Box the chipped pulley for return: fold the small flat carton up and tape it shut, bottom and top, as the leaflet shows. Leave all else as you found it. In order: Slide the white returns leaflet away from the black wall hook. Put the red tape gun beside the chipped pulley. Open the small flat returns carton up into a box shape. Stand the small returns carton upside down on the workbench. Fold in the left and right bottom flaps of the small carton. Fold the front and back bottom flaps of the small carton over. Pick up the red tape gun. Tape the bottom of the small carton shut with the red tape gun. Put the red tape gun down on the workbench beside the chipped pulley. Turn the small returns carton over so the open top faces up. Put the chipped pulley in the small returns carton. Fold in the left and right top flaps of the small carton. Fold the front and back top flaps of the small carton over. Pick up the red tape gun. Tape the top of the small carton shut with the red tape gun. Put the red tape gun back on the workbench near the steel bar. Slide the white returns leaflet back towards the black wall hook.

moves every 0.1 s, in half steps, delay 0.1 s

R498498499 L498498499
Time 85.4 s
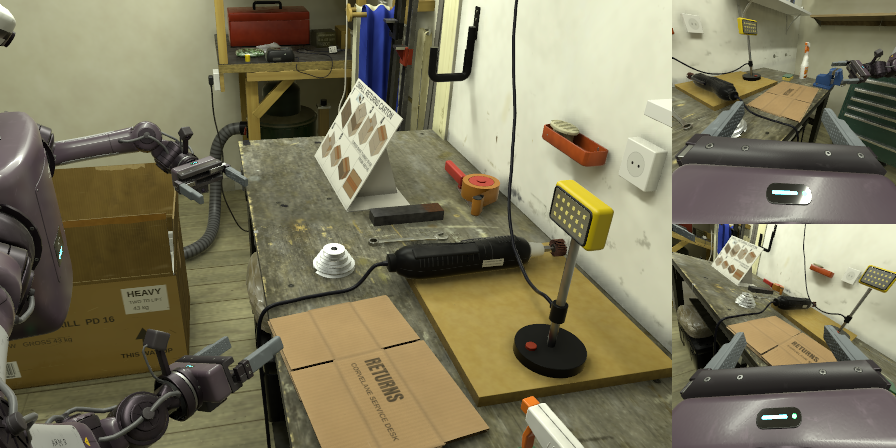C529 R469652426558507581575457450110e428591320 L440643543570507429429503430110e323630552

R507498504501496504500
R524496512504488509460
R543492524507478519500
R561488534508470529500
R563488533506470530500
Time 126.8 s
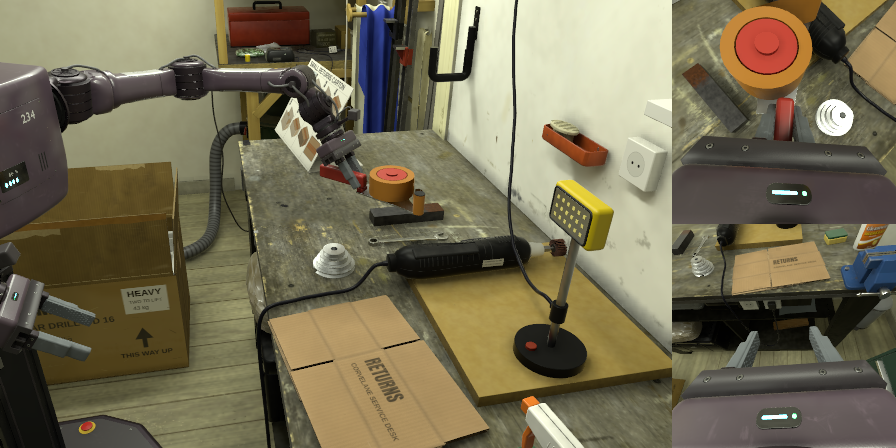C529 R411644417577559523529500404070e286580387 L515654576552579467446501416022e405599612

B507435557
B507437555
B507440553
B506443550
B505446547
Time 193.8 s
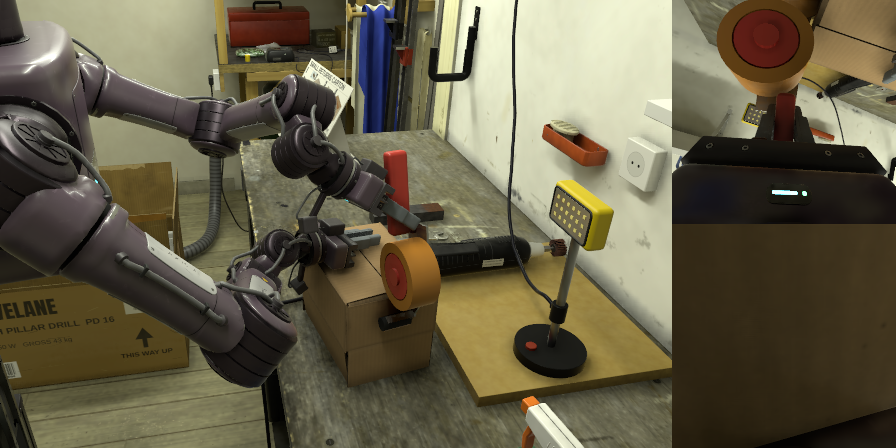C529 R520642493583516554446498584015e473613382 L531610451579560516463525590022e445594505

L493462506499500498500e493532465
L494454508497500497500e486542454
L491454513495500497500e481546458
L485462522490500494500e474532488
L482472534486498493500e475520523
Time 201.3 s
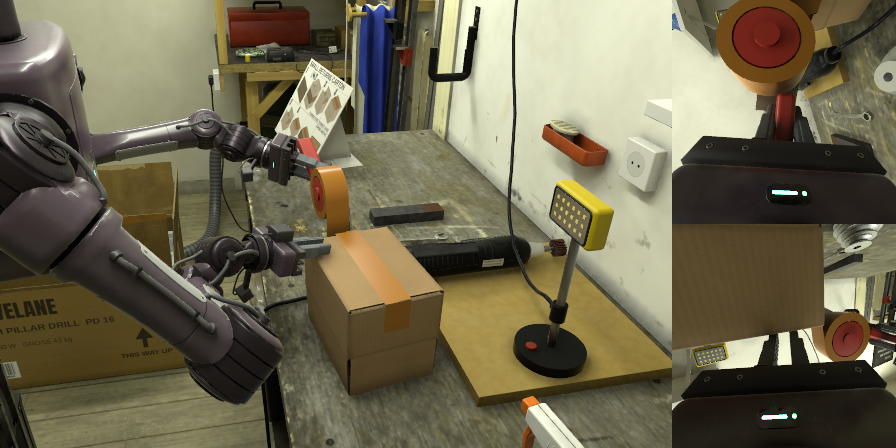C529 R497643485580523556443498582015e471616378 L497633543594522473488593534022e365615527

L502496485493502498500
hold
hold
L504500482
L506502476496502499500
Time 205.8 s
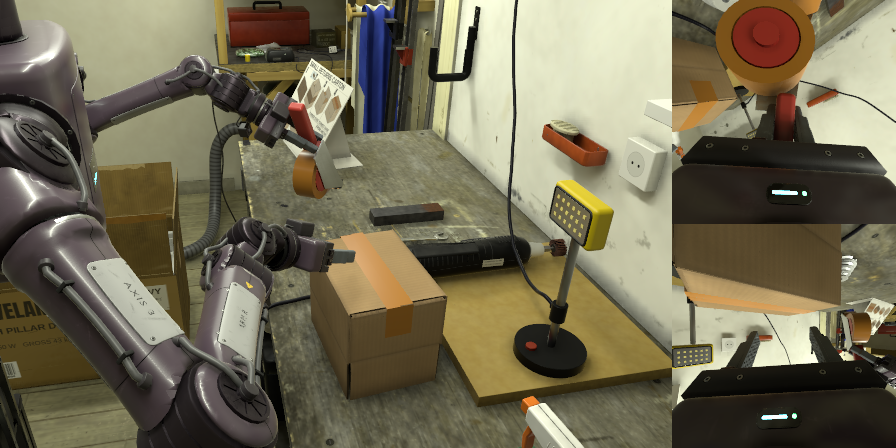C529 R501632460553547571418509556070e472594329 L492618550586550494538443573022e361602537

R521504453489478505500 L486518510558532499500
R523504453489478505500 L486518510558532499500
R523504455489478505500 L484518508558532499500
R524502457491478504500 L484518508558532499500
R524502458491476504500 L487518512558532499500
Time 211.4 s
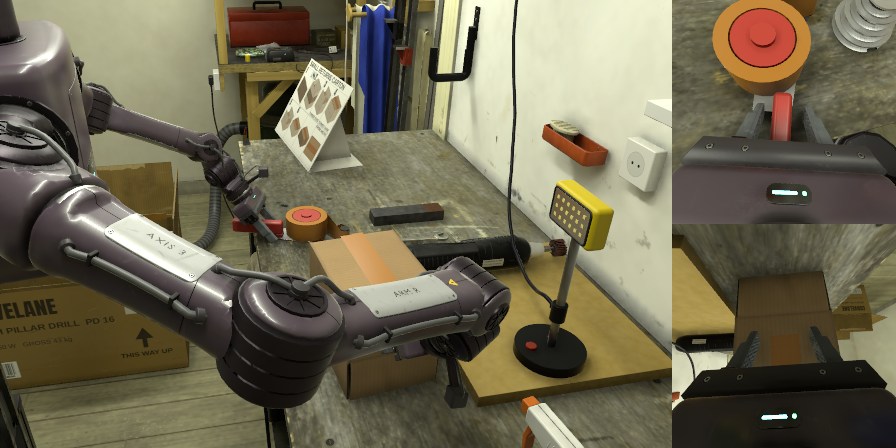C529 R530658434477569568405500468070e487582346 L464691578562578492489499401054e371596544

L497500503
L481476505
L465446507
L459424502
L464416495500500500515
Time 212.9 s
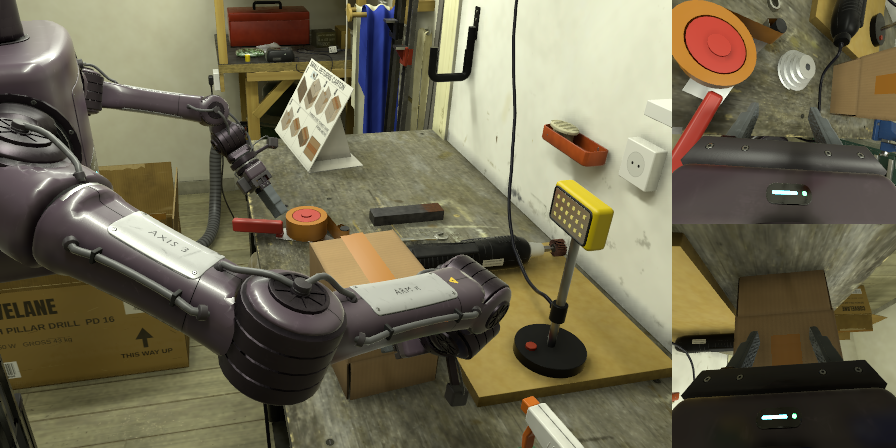C529 R530658435477569568405500468070e487582345 L472665555557573463532439428070e371592546

L538490440449472526500
L536492439450474530500
L536490439450474532500e573520493
L536490439449476534500e571504496
L536490441452476537500e574494497
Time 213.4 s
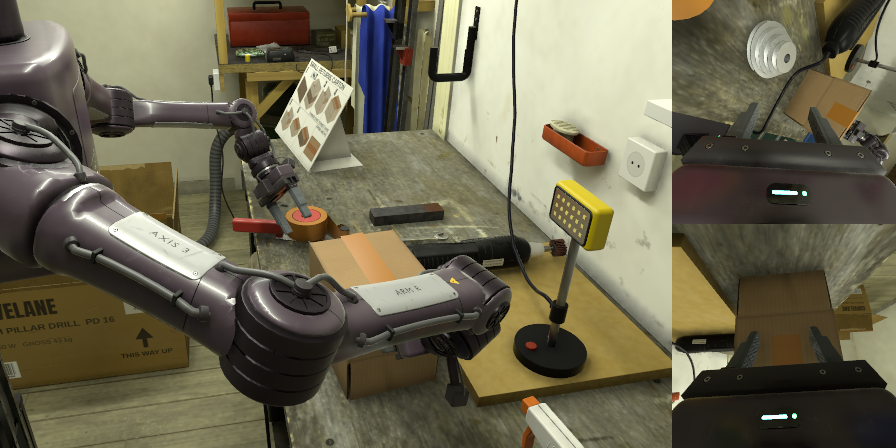C529 R530658435477569568405500468070e487582345 L482663541551566444561427470070e383598544

L537490443452478539500e577490494
L534488441455480541500e577488492
L534488441455482543500e583486484
L534488441456482547500e592480480
L534490441459484548500e600476472
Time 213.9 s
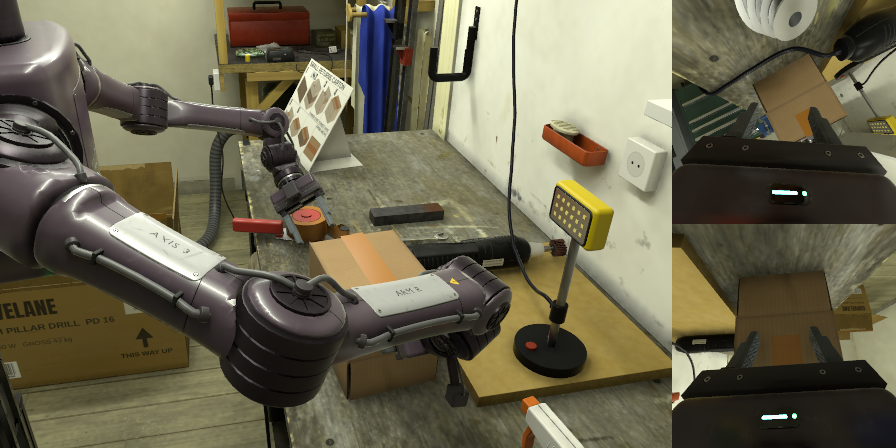C529 R530658434477569568405500468070e487582345 L492661525541553426587453514070e402596542

L533490444463486547500e605474460
L531488446466488544500e605472452
L529488453477494529500e572478460
L526490458491498513500e532492479
L511496470
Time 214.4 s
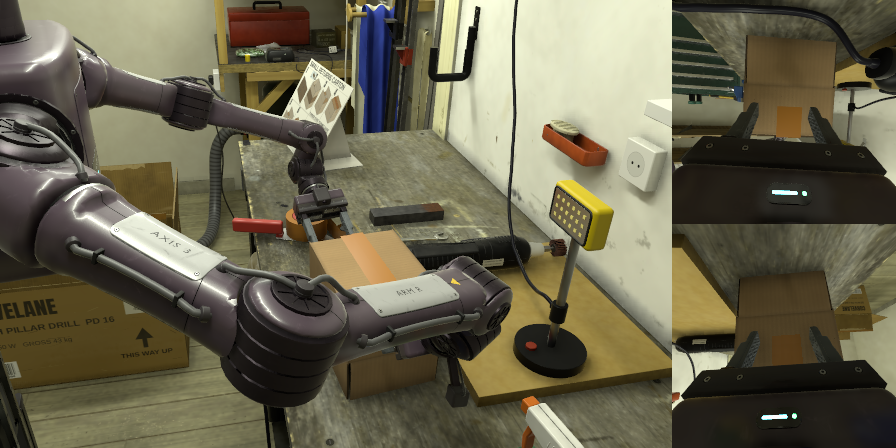C529 R530659434477569568405500468070e487582345 L503659510530541414594500533070e426590533

hold
hold
hold
hold
hold
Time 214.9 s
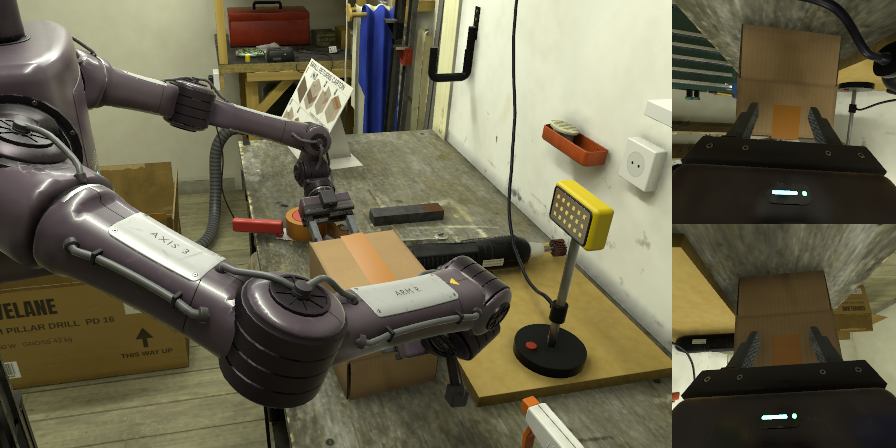C529 R530658434477569568405500468070e487582345 L505658508530541414594500533070e426590533

L494496493
L494496491
hold
hold
hold
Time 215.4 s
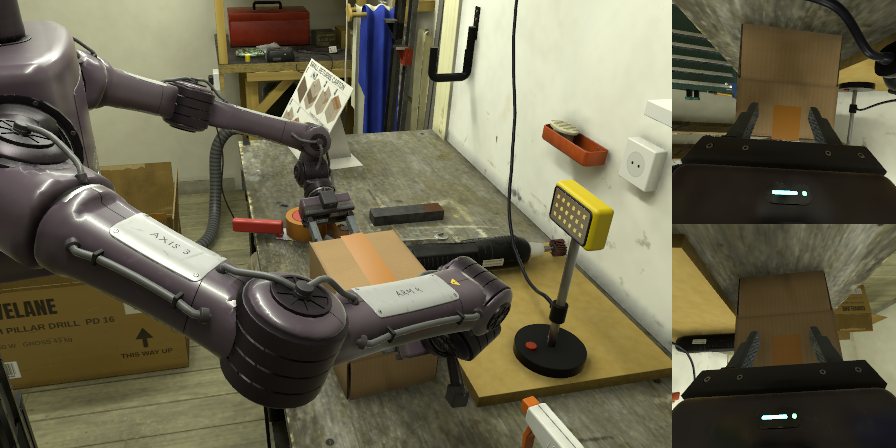C529 R530658434477569568405500468070e487582345 L505659508530541414594500533070e425591533

R489500505500504500500 L507496486500504500500e528488482
R481498513500508500500 L517496477500508500500e546480471
R478498520500510500500 L522494465500510500500e549482464
R482496527500510500500 L520494459500510500500
R486496526 L513496463
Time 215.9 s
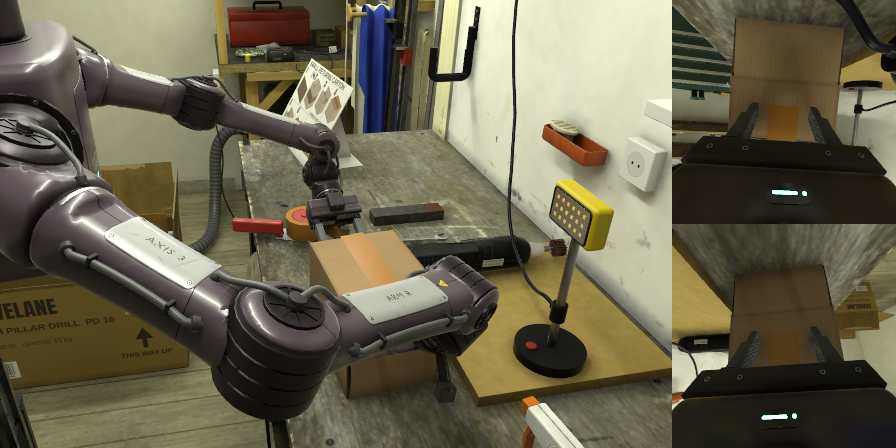C529 R527659438481569569404500473070e485584342 L509658503525541412596500527070e434587527

R490494523502502499500 L503494472
R490476525 L495478472
R489454528505502497500 L490458476497504497500
R484442535512502482500 L483448482502504483500e440506547
R475442540520502468500 L474450488506502467500e405522562
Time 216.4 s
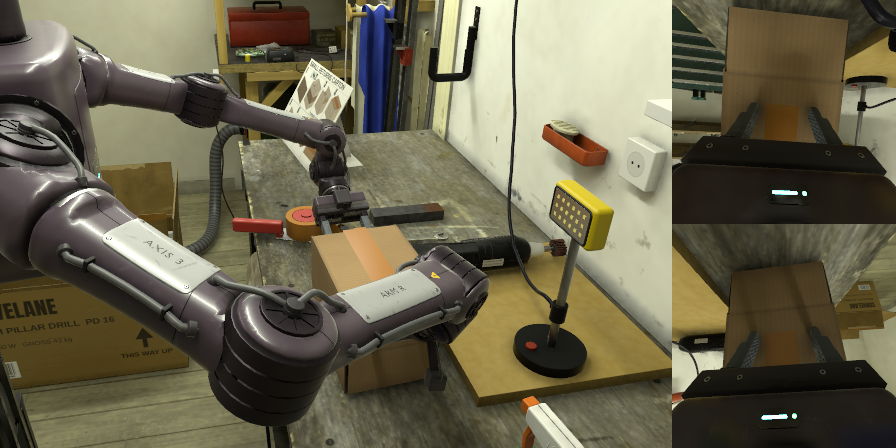C529 R525654440483570569403502474071e484582339 L510653502526542413596498527071e426587534

R470448545531500461500 L469454494509502456500
R471458547537498459500 L470464496511502454500
R476468543539496461500 L476476494511502454500
R482476540542494462500 L481484492511502456500
R487482537542492462500 L486492487511502456500
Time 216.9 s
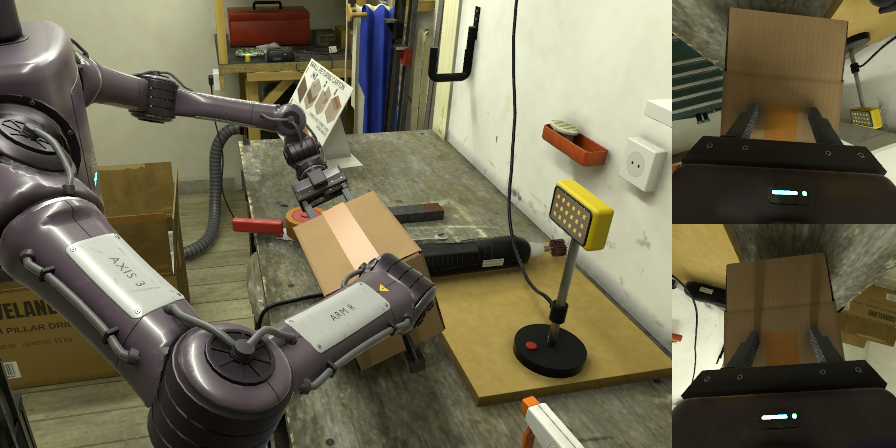C529 R520645445500556583411538474071e476584328 L504644507541539418589462527071e404591544

R488486532539490461500 L489496482511504454500
R489492528534492458500 L492502479511504454500
R490496523531494454500 L496508476512504451500
R491500521527498452500 L497512474513504449500
R491504521524500450500e496532518 L497516474513504449500
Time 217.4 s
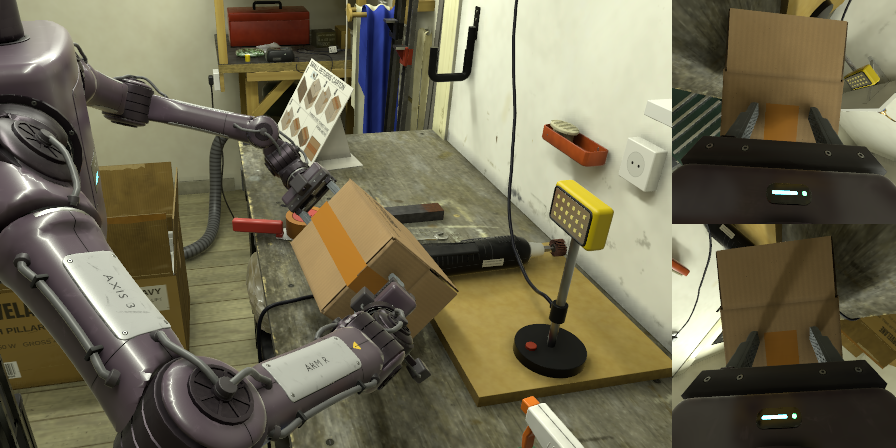C529 R518645448506530595435574481071e471590325 L502643509556527422564426520071e391594546

R492508523524496450500 L497522474512506449500
R493514522524494450500 L499528473510510450500
R492522523525492452500 L501534473512512451500
R490522523525490452500 L502536475512512451500
R488516524524488450500 L502530475514512451500
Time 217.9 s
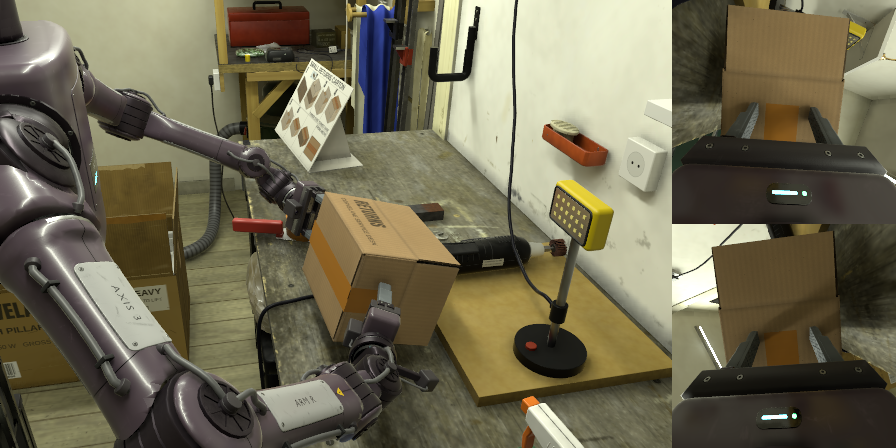C529 R519652448510509599481598493071e470599331 L502651509561506421518402507071e393601541

R488506524522488451500 L502520475516512450500
R487492522520488451500 L501506473516512450500
R485480522520488449500 L502494475516512452500
R486478524516482452500 L504488474519516456500
R486482524513476453500 L505492474522520459500
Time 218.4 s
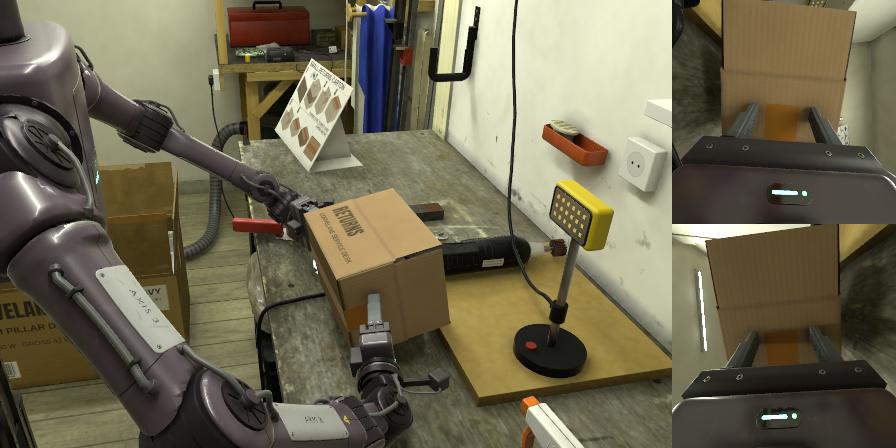C529 R519655448502495600523597505071e471603338 L501654508553491415476403496071e402603537

R488486524509474454500 L507496473525524460500
R486490524504472453500 L507500473527526462500
R484492525500470454500 L508502475530524463500
R483496523496472453500 L506504476532522465500
R483500521496474453500 L505508478534520464500
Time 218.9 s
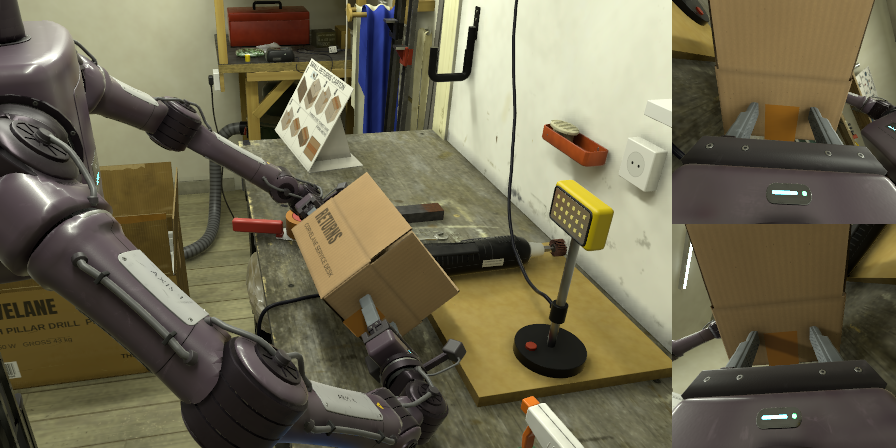C529 R519654448479498598559579515071e479600346 L501653508530495405440421485071e418600532

R485504521494476452500 L505512478534518464500
R482508519489478451500 L505516478536516466500
R484514519489480451500 L505522478539514467500
R485522521487482452500 L505530478539512467500
R485528521485484450500 L505536478541510467500
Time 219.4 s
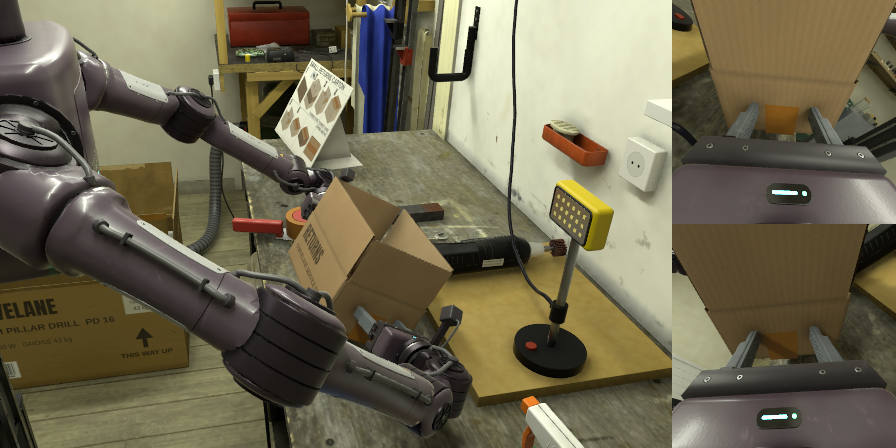C529 R519658448465520591585549522071e487588352 L501657508514520403415452478071e425594532

R485534521485486450500 L507540478541506467500
R485536521485490450500e518462528 L506542476539504467500
R485538521483492453500e511472518 L506542476539500467500
R485536521484494457500e506486515 L506542476536498470500e509452512
R485536522492496471500e503510518 L507540473520498482500e506488500
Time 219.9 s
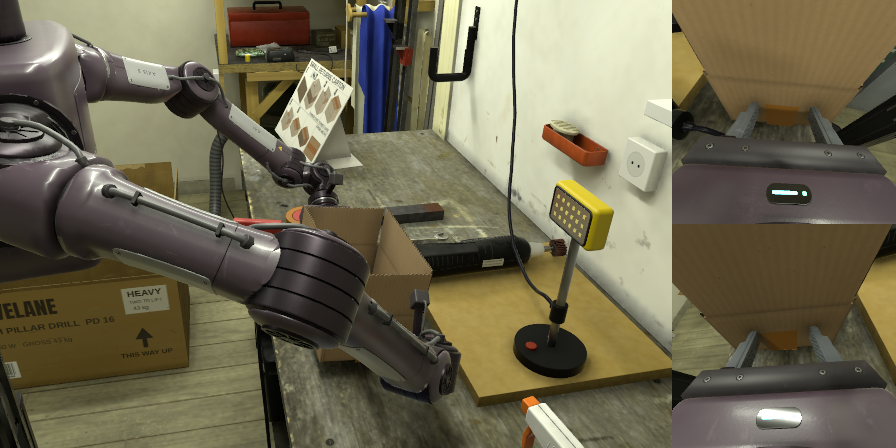C529 R519670448475552582597508525071e492575355 L501670509518552417404493474071e426579537

R485534522e497534519 L507538473506496492500
R486530524e493544520 L507534473
R486522524e492540519 L509526473498496499500
R483512523e496528518 L507514471
Re501518518
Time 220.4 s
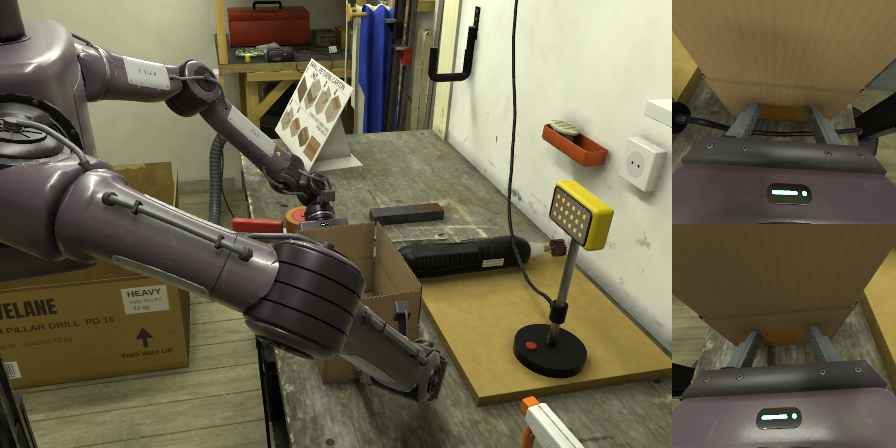C529 R519678448479557580597500525071e491580356 L501679509521557421403500475071e427583535

hold
hold
R487504507 L506498484
R492504494 L501498498
R496504476 L495498514
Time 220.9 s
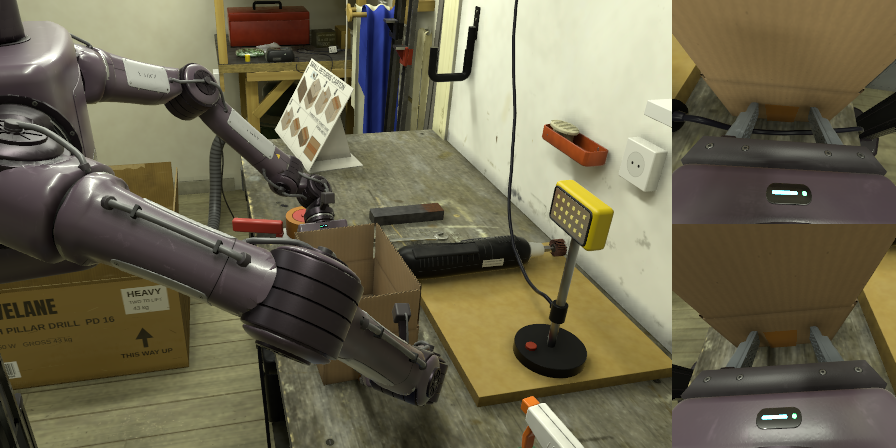C529 R519679447479555581597500525070e491582355 L501679510521556420403500475070e427585535

R505496464 L489496530
R508468461495504503500 L487478530500496500500
R507446465490512509540e494460454 L490460523502496501540
R509444471482528517500e491460451 L495456522511488510500
R509454471474542526500 L494462524522480519500e493420527
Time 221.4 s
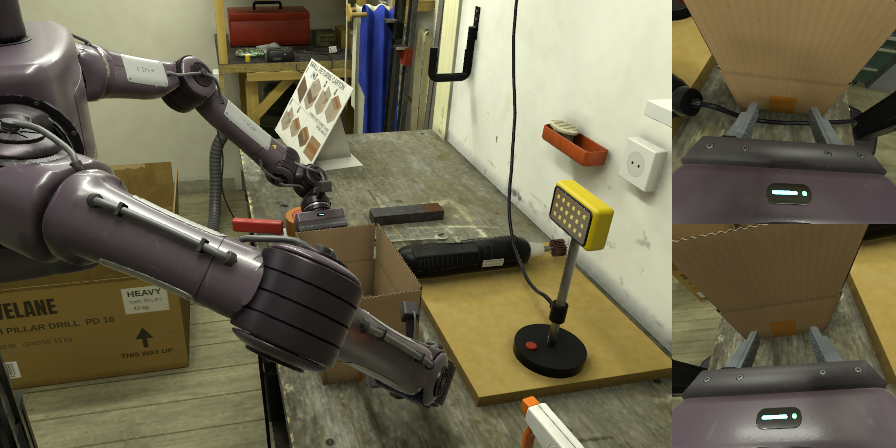C529 R521670439483560578599509514070e489574344 L499673517524560423405498469070e424577540

R511460470470548529500 L493468529526476522500e488424524
R512464468472550528500 L491474536526476520500e486440516
R512464468476552527500 L490480542526474520500e489456513
R514464465478554525500 L491484546525474518500e486470510
R513466463479556522500 L492488548525474516500e486484508
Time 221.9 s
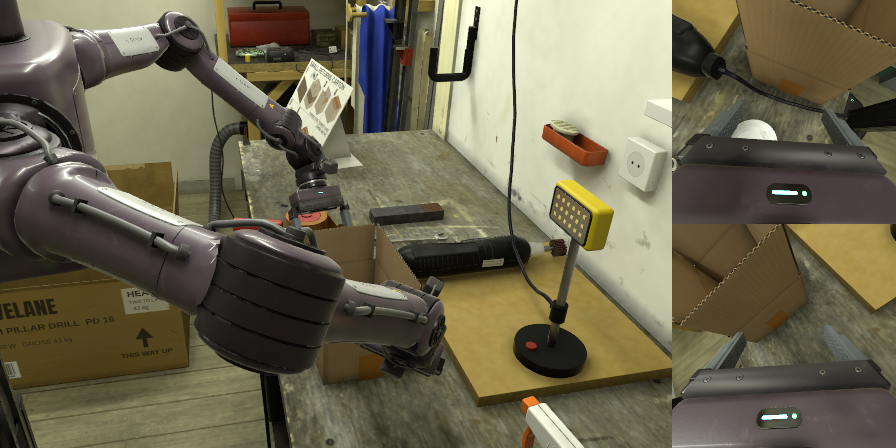C529 R525660430501576565587531462110e485564334 L498667527526580446417491446110e418560545

R513466463481558522500 L492490548525472516500e489490505
R513466463482560519500 L490490548525470516500e490494503
R513464463486560516500 L492490548524470512500e490498503
R513464463487560514500 L491490544523472510500e491502506
R513464463489558513500 L491490537519478509500e499504502
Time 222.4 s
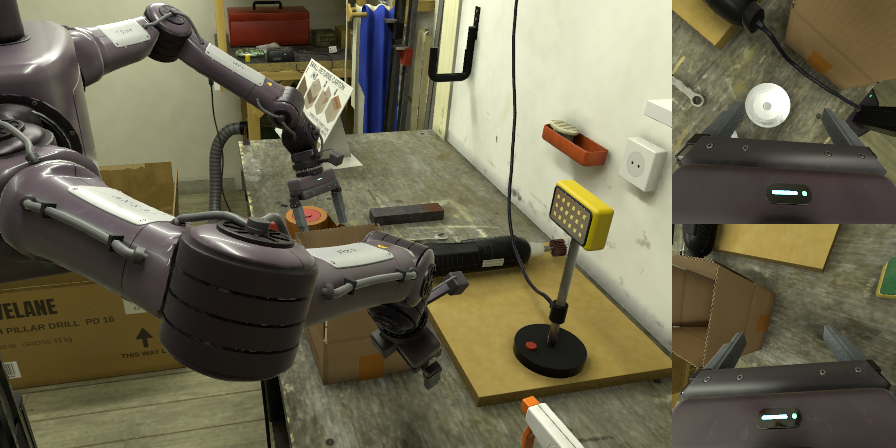C529 R529652421517586549551535421110e482560329 L496665540526592471434495425110e414558548

R510468468494544508500 L493492529512486505500e502504499
R506476476497524503500 L497494519e504506499
R503486487499510502500 L498496509502498499500e503508497
hold
L498498499
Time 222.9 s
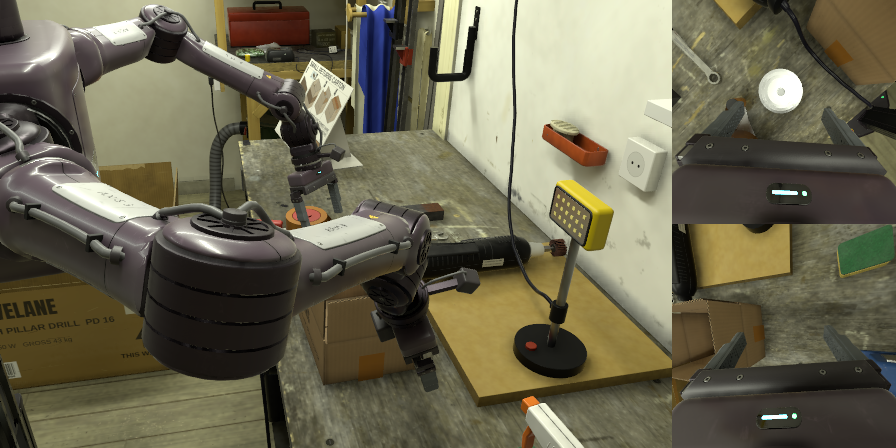C529 R531646415525589539524533409110e479557326 L495663546526595480441499419110e411559549

hold
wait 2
L498498501
L501498502
hold
L498500499
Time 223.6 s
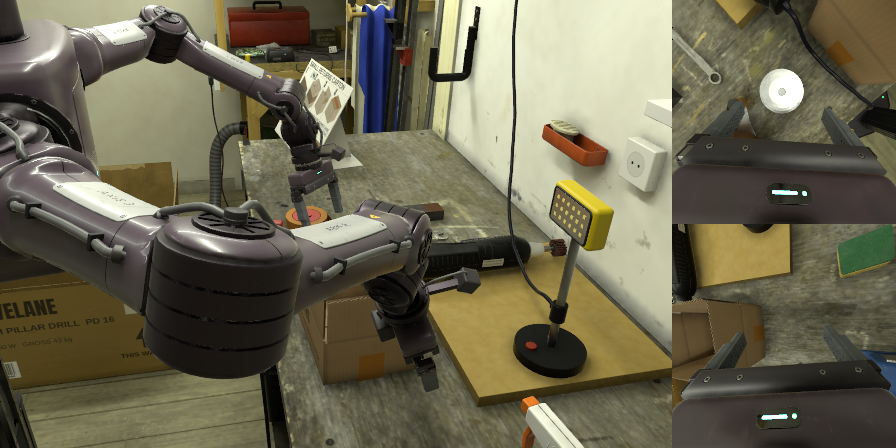C529 R531646415525589539525533409110e480557326 L495663546526595480441499419110e411559549

hold
hold
L504512493
L513530486
L522552480
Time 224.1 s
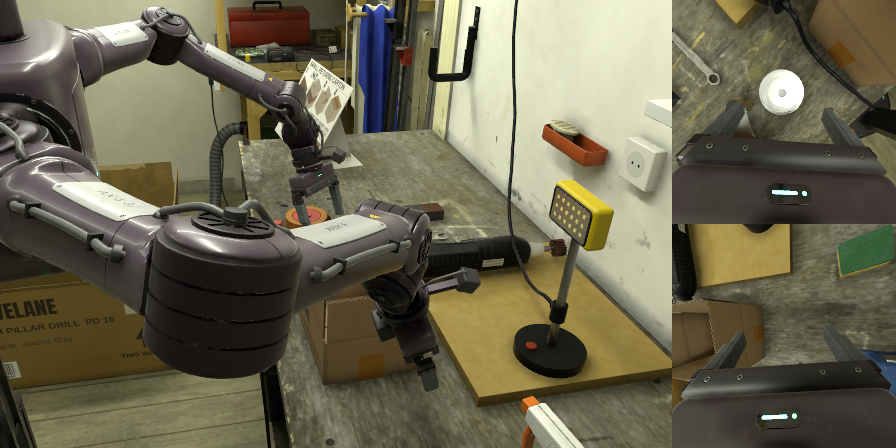C529 R531646415525589539525533409110e480557326 L497667545526595480441499419110e414561547

L527568476
L520576480
L510572489
L501556496
L497536497
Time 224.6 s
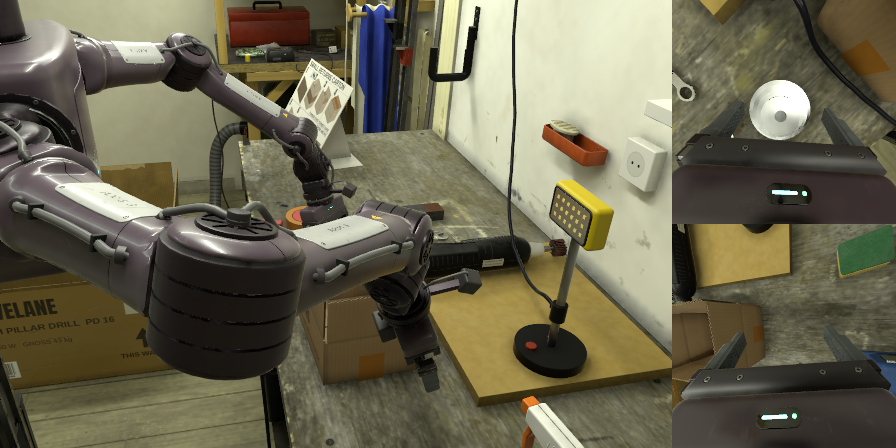C529 R531646415525589539525533409110e480557326 L502685541525595480441499419110e423571542

L498514499
hold
L498498501
L498498499500500500460
L498498499500500500460
L498498499500500500460
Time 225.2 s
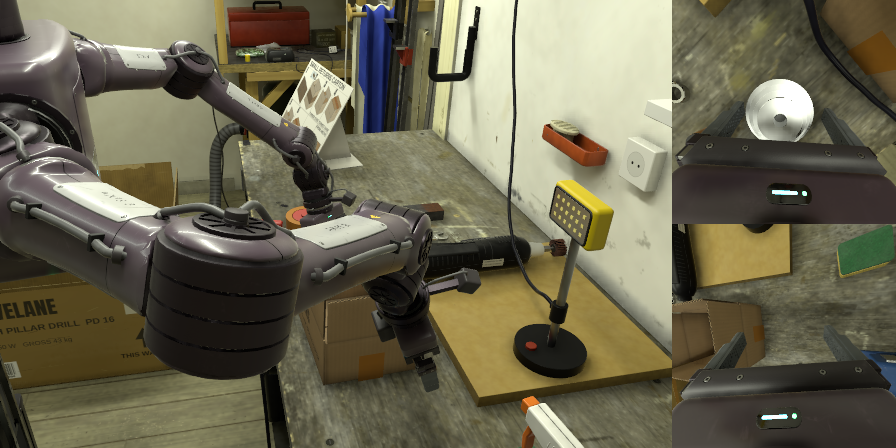C529 R531646415525589539525533409110e480557326 L502688541526595480441499419108e424575540

L498498499500500500460
L496498499500500500460
L496498499500500500490
L496498499500500500490
L498498499500500500490
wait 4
L496478499
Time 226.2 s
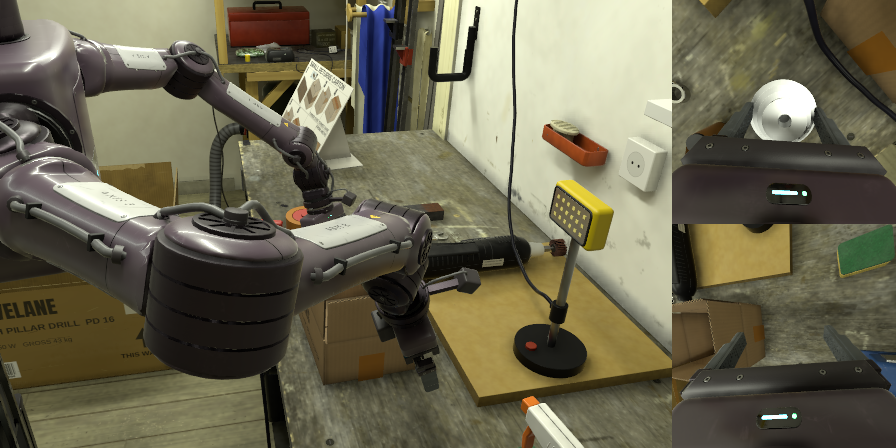C529 R531646415525589539525533409110e480557326 L502688541526595480441499419083e424575540

L496454499
L501424502
L498404499500502500500
L497394497500510500500
L497394490502518499500
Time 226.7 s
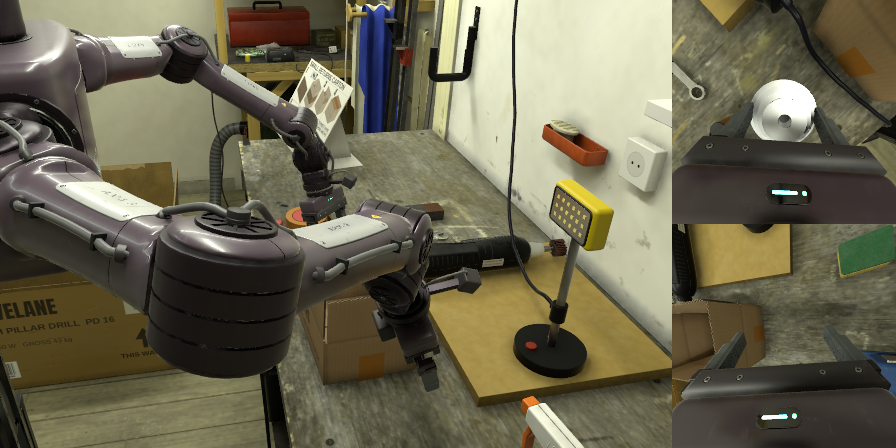C529 R531646415525589539525533409110e479557326 L501671541525595480440499420083e419563545

L500396484502522501500
L502398475501522502500
L503402466500522500500
L503404458500524500500e511450487
L504412445500524500500e514452484
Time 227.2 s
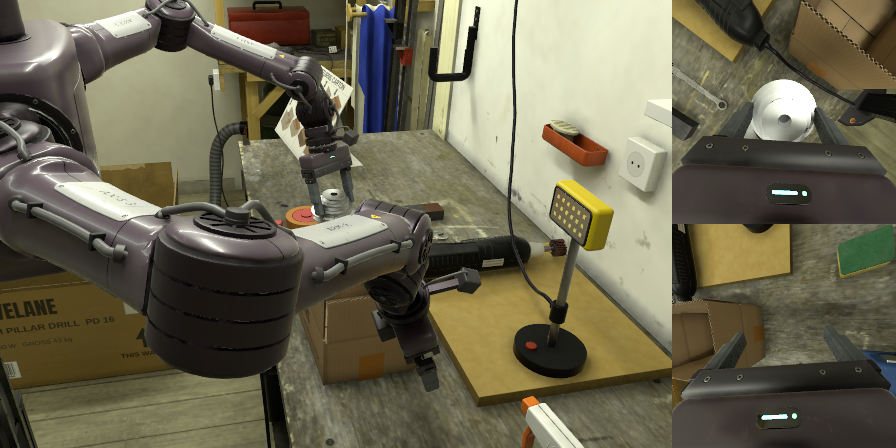C529 R531646415525589539525533409110e480557326 L502648536521595477427500432083e417551546

L507424432500522500500e522462480
L511448414500522500500e529476478
L512472406500522500500e538486473
L513488399500524500500e544492470
L513492399498524499500e545496467
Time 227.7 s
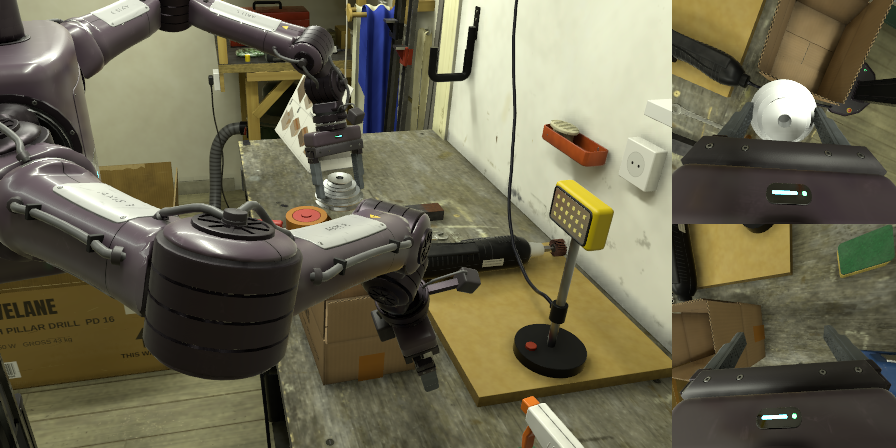C529 R531646415525589539525533409110e479557326 L505632514514595473413500451083e423542540

L511494400498522499500e547498465
L511496402498522499500e548500463
L509500402498522499500
L509506409499520498500
L508508428499512498500
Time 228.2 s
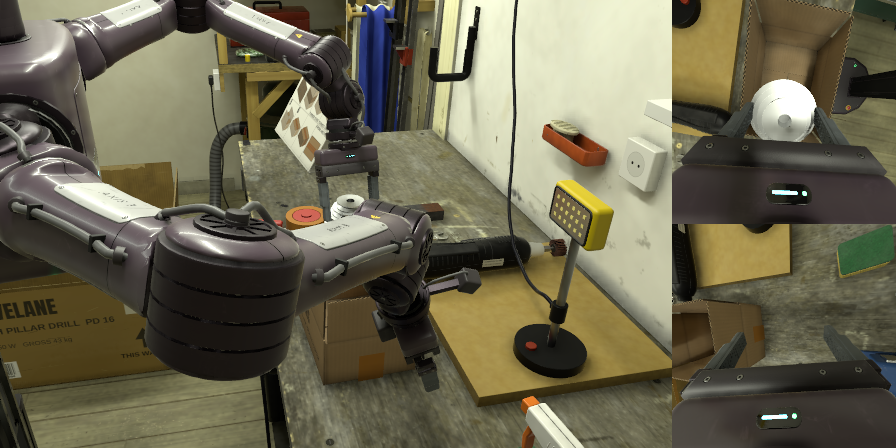C529 R531646415525589539525533409110e479557326 L509632487509595469404499471083e435542530

L506504451
L500500475
hold
hold
hold
